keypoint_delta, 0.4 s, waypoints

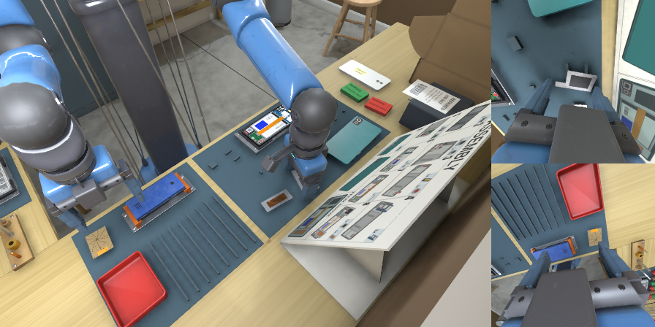R -260 445 244, 0 100 0, -84 0 -55, 94. L 97 567 373, -1 100 4, 35 4 -94, 78. Base. Camera 581, -4 80 60, 100 4 0

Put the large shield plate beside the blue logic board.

R500500500 L500502500498499504503500496 B500500500
